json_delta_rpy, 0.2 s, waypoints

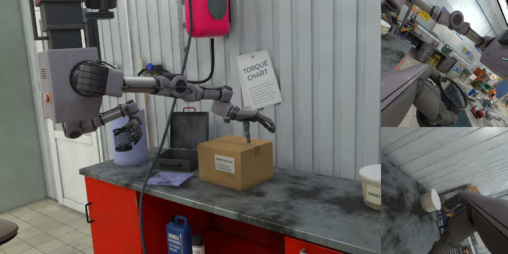R 758 -166 301, 7 -60 -79, 90 -31 32, 96, tips 15 -12 123, 26 105 124, 5 106 125, -16 106 122, -40 102 103. L 252 217 323, -88 -39 -28, -41 91 0, 75, tips 15 -3 125, 25 -96 127, 5 -91 125, -15 -91 122, -37 -92 108. Base. Camera -273 -1531 680, 44 88 -19, 89 -46 -7

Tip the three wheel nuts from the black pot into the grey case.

{"right": {"position": {"x": 1.3, "y": 1.1, "z": 1.2}, "rotation": {"roll": 0.0, "pitch": -0.1, "yaw": 0.0}}, "left": {"position": {"x": 1.6, "y": 1.1, "z": 1.0}, "rotation": {"roll": 0.1, "pitch": -0.1, "yaw": 0.0}, "grip": 0.63, "thumb": {"thumb_x": 2.2, "thumb_y": -21.3, "thumb_z": -0.9}, "index": {"index_x": 1.0, "index_y": 3.6, "index_z": 0.0}, "middle": {"middle_x": 0.0, "middle_y": 8.7, "middle_z": -1.0}, "ring": {"ring_x": -1.0, "ring_y": 1.4, "ring_z": 0.3}, "little": {"little_x": -0.3, "little_y": -0.1, "little_z": 0.0}}, "base": {"forward": 39.0, "left": 12.9, "turn_left": 3.5}}
